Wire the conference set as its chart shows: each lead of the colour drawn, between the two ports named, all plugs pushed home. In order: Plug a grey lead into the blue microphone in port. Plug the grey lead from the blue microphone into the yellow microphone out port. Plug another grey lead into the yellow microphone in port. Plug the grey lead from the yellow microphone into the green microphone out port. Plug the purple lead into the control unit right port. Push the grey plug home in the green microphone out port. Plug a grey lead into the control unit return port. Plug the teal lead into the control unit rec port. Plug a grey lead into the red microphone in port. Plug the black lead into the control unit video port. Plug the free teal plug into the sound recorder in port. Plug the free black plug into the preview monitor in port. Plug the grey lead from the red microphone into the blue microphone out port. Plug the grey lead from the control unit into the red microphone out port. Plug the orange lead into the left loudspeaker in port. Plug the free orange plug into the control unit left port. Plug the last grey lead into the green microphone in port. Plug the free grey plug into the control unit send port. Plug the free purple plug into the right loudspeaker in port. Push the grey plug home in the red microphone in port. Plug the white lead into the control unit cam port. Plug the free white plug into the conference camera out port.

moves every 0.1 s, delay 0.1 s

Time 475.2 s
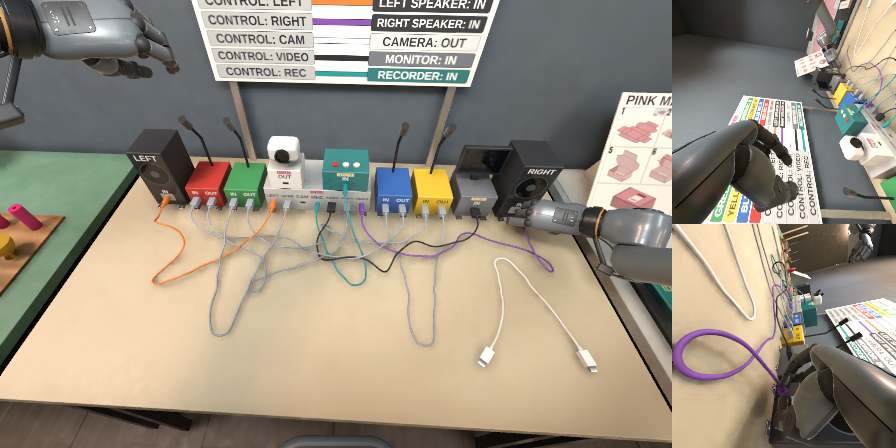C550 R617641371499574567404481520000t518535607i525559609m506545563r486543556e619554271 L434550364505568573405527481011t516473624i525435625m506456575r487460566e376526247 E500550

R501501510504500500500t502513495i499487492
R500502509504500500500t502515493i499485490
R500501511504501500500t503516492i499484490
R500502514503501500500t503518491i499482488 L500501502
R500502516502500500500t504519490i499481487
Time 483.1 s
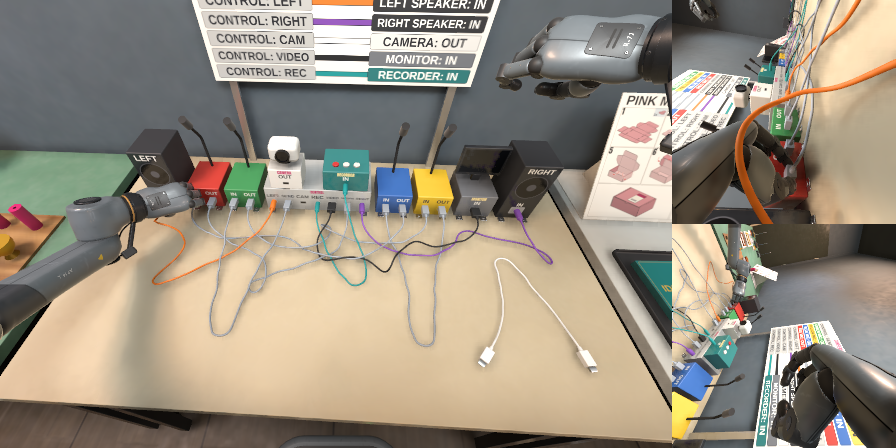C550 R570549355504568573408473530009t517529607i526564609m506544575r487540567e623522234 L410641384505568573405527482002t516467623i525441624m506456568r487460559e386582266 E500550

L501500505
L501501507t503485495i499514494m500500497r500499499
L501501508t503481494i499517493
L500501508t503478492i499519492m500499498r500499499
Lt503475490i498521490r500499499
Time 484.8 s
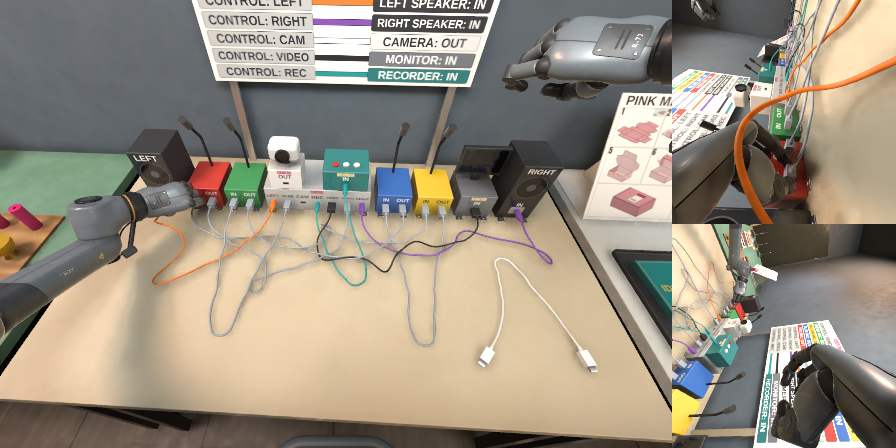C550 R574549355504568573408473530009t517529607i526564609m506544575r487540567e623522233 L411641384506568573405527482002t516467623i525442624m506455563r486457556e386582267 E500550

R545500491 L500483491t500499500i500501499
R544499491e498502484 L498475481t500499499i500501499
R540499491499500500500e499504489 L500471474t500501500m500501502r500501502
R534500493 L513472475501501502500t500501500i500498501m500501506r500501505
R527500495 L530476480501501504500t501501500m500502507r500501505
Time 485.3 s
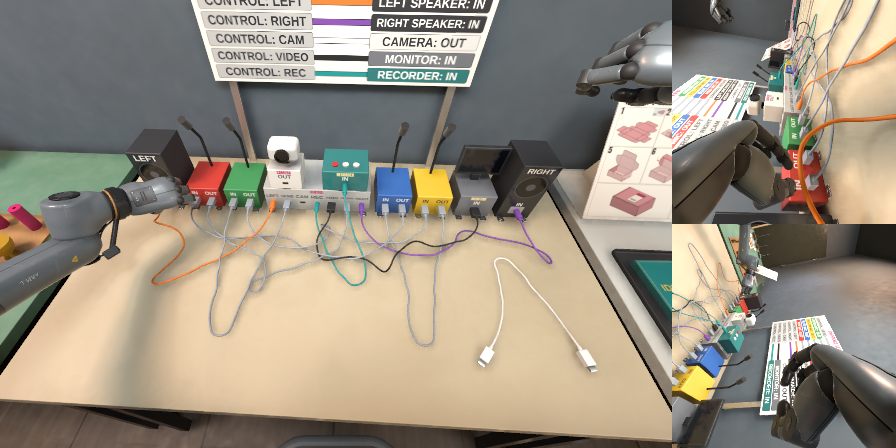C550 R596549350504568573408473530009t517529607i526564609m506544575r487540567e621522224 L411629376505568573405526482003t516469623i525442623m506456564r487458557e379575258 E500550

R516501498 L543482487501502505500t501500500i500497501m500501507r500501505
R507501499 L550488493501502505500m500500506r500501505
L552491496501502505500r500501505
L553491495501502505500
L553491495502503505500
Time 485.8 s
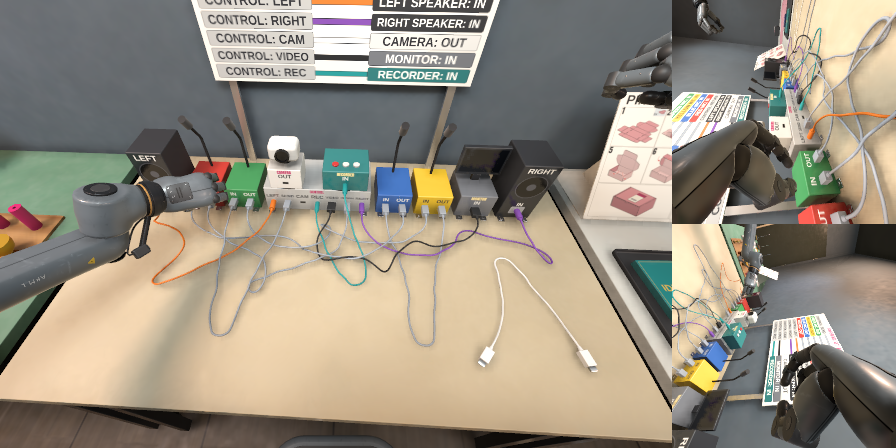C550 R602549348504568573408473530009t517529607i526564609m506544575r487540567e621522222 L436621370500567574403517485005t516469623i525439625m506457574r487460566e376567256 E500550

L553492495502503505500
L554493496501502505500
L553494496501502506500
L553495495501502506500
L553497495501502505500
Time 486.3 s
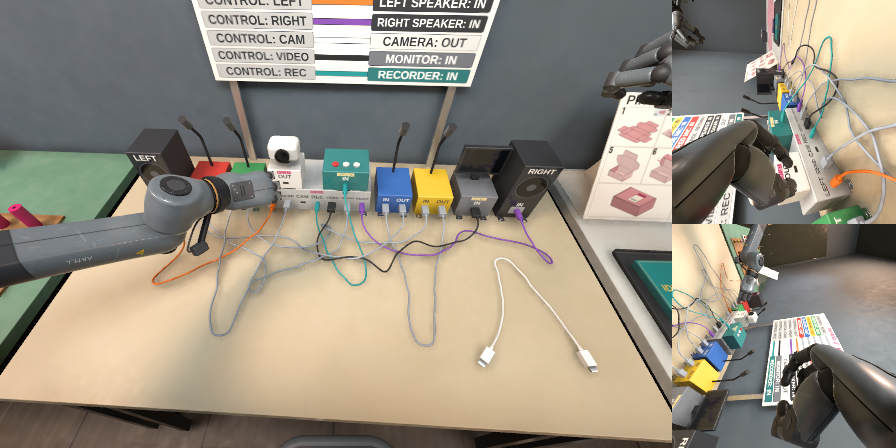C550 R602549348504568573408474530009t517529607i526564609m506544575r487540567e621522222 L464617368496564577401507489005t516469623i525439625m506456574r487460566e381556273 E500550

L552499495501502505500
L552500495501502505500e531488539
L549500496501502505500e533490536
L547499497501502504500
L540500497501501504500
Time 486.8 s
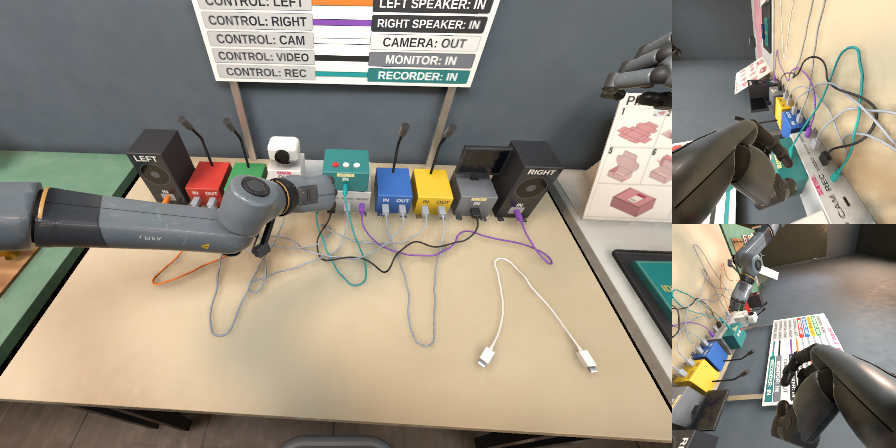C550 R602550348504568573408474530009t517529607i526564609m506544575r487540567e621522222 L492617365494561579400499493005t516469623i525439625m506456574r487460566e396549293 E500550

L534499497501501503500
L526500497501501502500
L518500498
L510499499500501501500
L504499500
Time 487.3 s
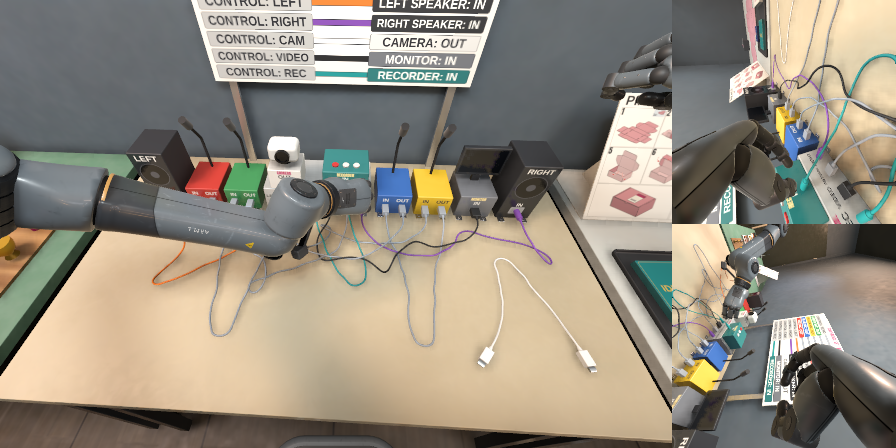C550 R602550348504568573408474530009t517529607i526564609m506544575r487540567e620522222 L507617364492560580400494494005t516469623i525439625m506456574r487460566e409549303 E500550

L501500500500500500500
hold
hold
L500507501
L500515504e504508502
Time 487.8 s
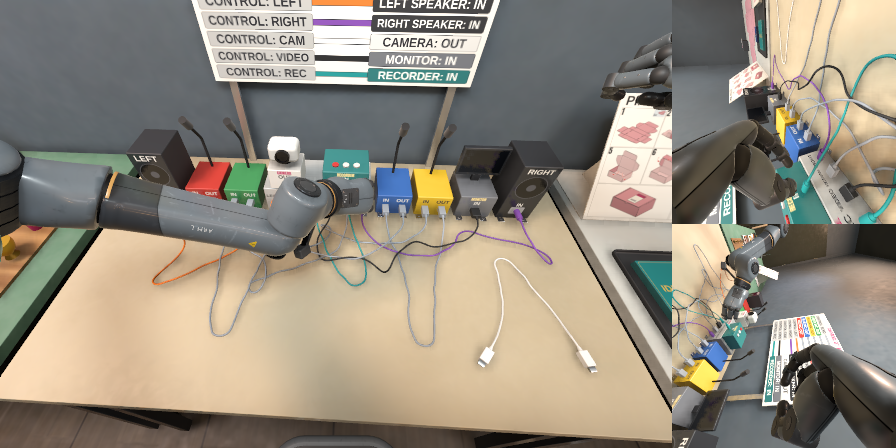C550 R602550348504568573408473530009t517529607i526564609m506544575r487540567e621522222 L508617365492560580400494495005t516469623i525439625m506456574r487460566e410549303 E500550

L500521505e505514502
L500523507
L500524507
L500523508
L501520509
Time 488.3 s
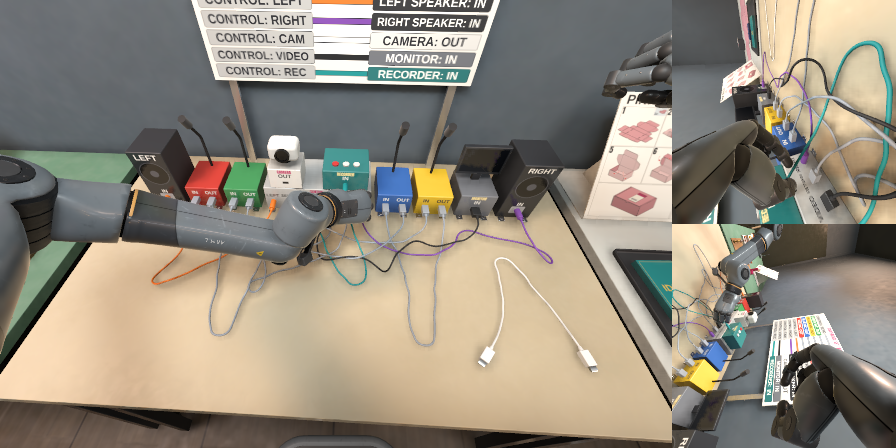C550 R602549348504568573408473530009t517529607i526564609m506544575r487540567e621522222 L508629368492560580400494494005t516469623i525439625m506456574r487460566e412557304 E500550

L500518509
L500516508
L501513507
L500511505
L500509503
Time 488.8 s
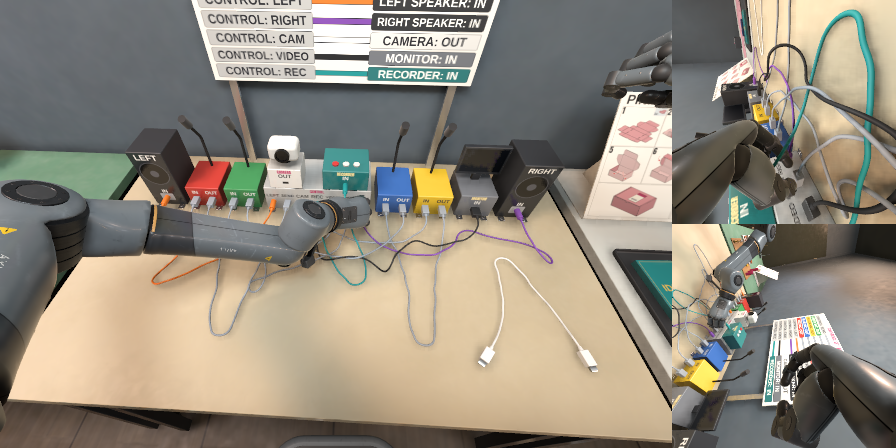C550 R602549348504568573408473530009t517529607i526564609m506544575r487540567e621522222 L508638372492560580400494495005t516469623i525439625m506456574r487460566e415565304 E500550

L500507502
L500505502
hold
hold
hold
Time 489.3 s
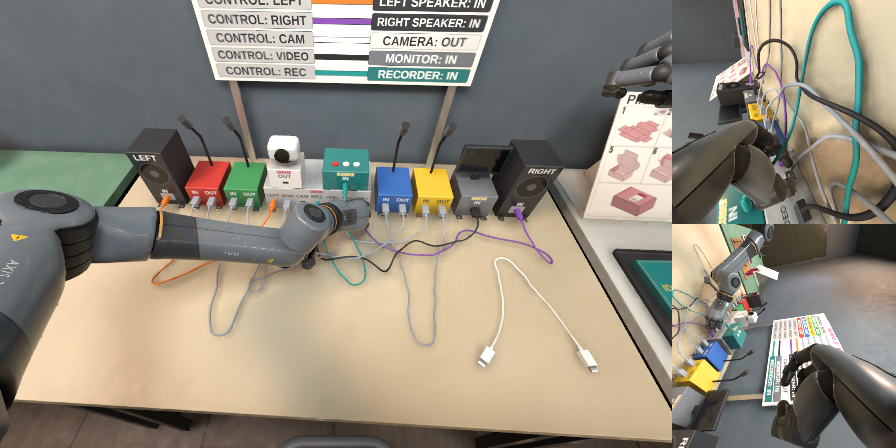C550 R602549348504568573408473530009t517529607i526564609m506544575r487540567e621522222 L508641373492560580400494495005t516469623i525439625m506456574r487460566e416568303 E500550

Lt500496500i499504500
hold
Li499504500
Lt500501500i499505500
hold
Li499505500
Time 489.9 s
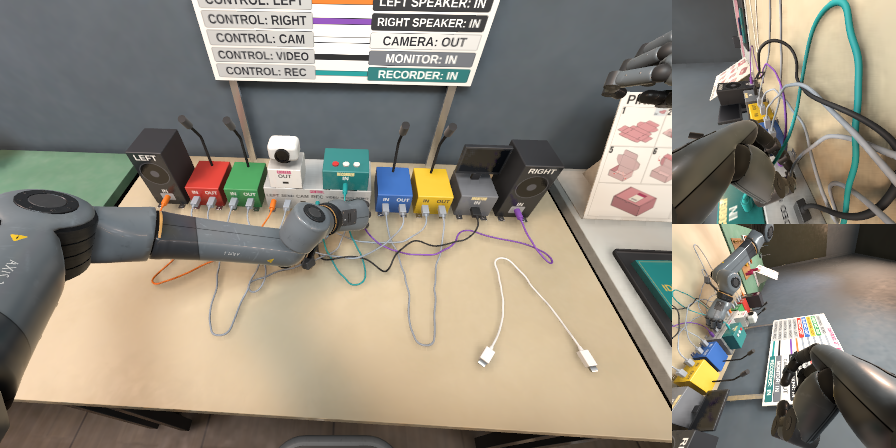C550 R602549348504568573408473530009t517529607i526564609m506544575r487540567e621522222 L508641373492560580400494495000t516467623i524444625m506456574r487460566e416568303 E500550

Lt501495499i500505498
Lt501487497i499511495m500500497r500500497
Lt501486497i499511495
Lt501489497i499509496m500500497r500500497
L500500500m500500497r500500497
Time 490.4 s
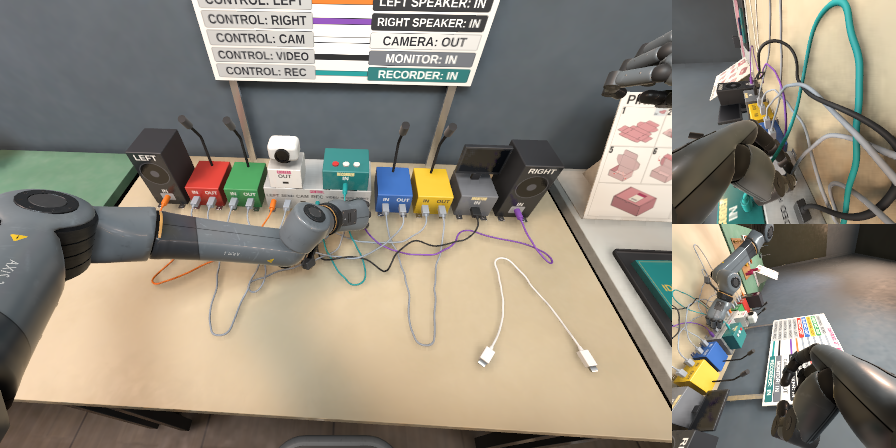C550 R602549348504568573408473530009t517529607i526564609m506544575r487540567e621522222 L508641373492560580400494495000t517463623i524448624m506456572r487460564e416568303 E500550

Lt501490497i499510496m500500497r500500497
Lm500500497r500500497
Lm500500497r500500497
Li499511496m500500497
Lt501491497i499509496m500500499
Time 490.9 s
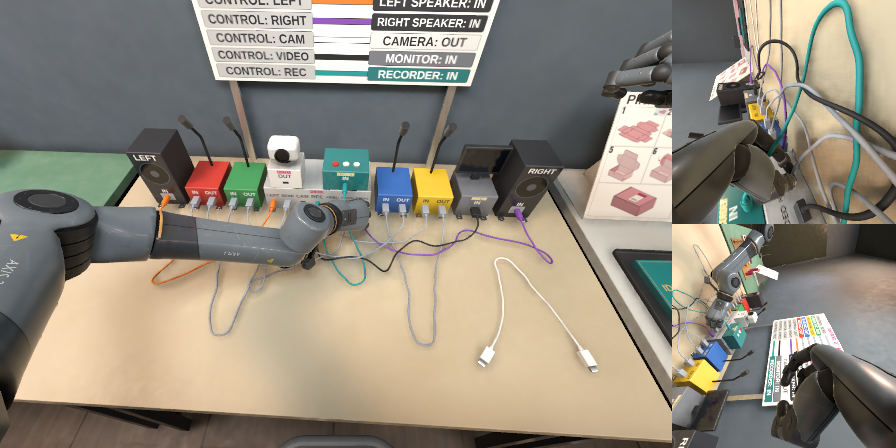C550 R602549348504568573408473530009t517529607i526564609m506544575r487540567e621522222 L508641373492560580400494495000t517463623i524448624m506456567r487459560e416568303 E500550

Lt501495498i500503498m500500503r500500502
Lt500501500i500496500m500500506r500500506
Lt500503501i500494501m500500506
Li500494501m500500506r500500506
Lt500503501r500500503
L499502500i500499500r500500501
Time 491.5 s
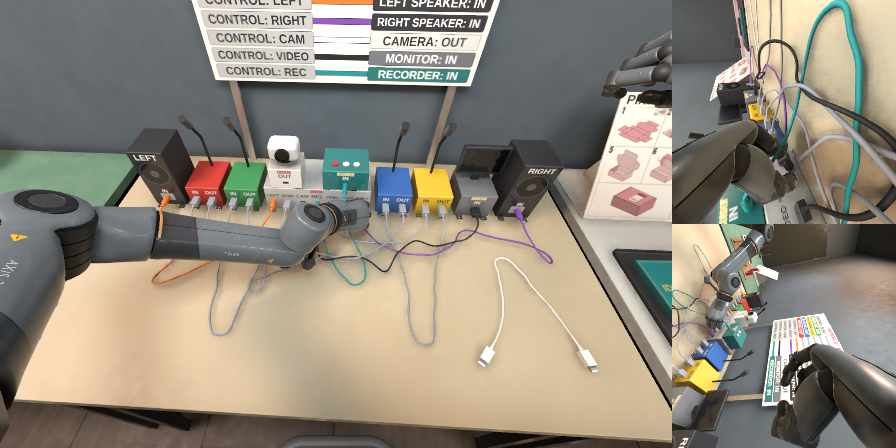C550 R602549348504568573408473530009t517529607i526564609m506544575r487540567e621522222 L508641373492560580400494495000t517465624i524443625m506456573r487460566e416568303 E500550

L499504500
L500504501
L501501503
L500500504
L500500505
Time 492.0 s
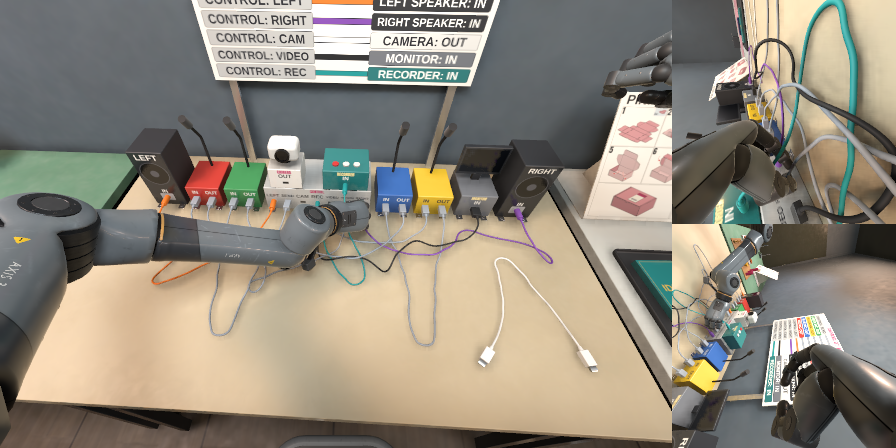C550 R602549348504568573408473530009t517529607i526564609m506544575r487540567e621522222 L508642373492560580400494495002t517467624i525442625m506456575r487460567e417569303 E500550

L500500505
L500500505t499499499
hold
Lt498498499
hold
hold
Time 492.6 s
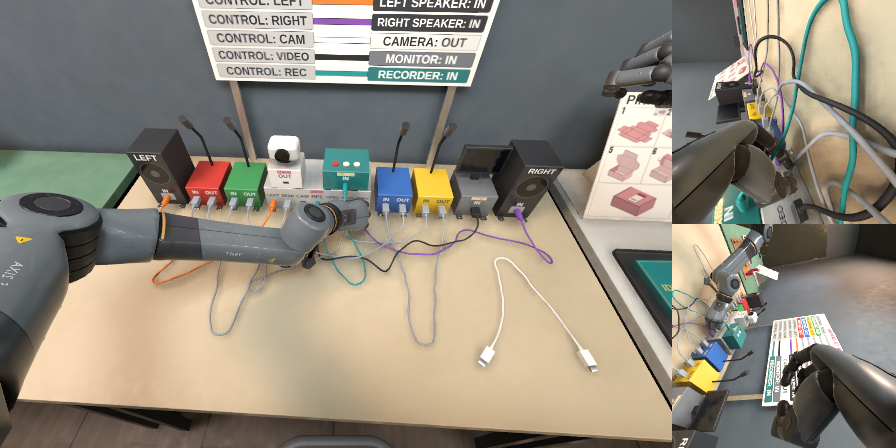C550 R602549348504568573408473530009t517529607i526564609m506544575r487540567e621522222 L508642374492560580400494495002t518467623i525442625m506456575r487460567e417569303 E500550

L500500500t497501500i500497500
L500499496i501496500e499497500
L500493494t497501500i500497500e497491501
L500485493i500499500e495486502
L500477488t501501500e492480502
L501470484e492476502
